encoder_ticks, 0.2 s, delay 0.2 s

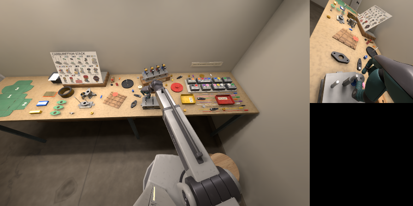R joints -37 83 137 26 -55 -45, 557 477 936, -2 0 -100, 31 95 -1, 7, tips 19 27 104, 18 67 105, 7 32 69, -8 29 65, -17 31 57. Torso joints 709. Base. Camera 22 197 1678, 54 19 -82, 34 -94 0
1631,2996,137,2340,1419,1540,7,19,27,104,18,67,105,7,32,69,-8,29,65,-17,31,57,709,0,0,2048

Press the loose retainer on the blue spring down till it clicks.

1632,3003,135,2339,1411,1542,11,18,26,104,18,70,105,6,35,82,-9,30,71,-17,31,66,709,0,0,2048
